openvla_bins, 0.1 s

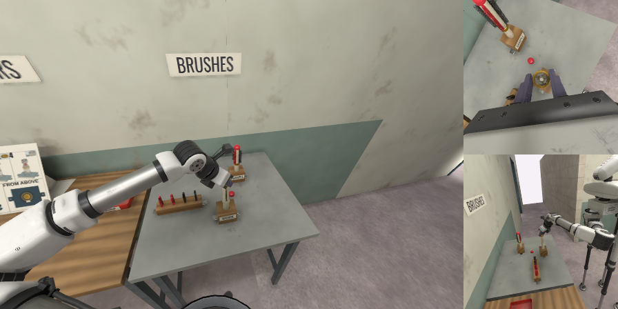R -23 97 566, 35 41 84, 78 36 -51, 33. Base. Camera 629, 0 -81 -59

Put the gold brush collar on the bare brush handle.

128 135 133 128 128 128 67 128 128 128
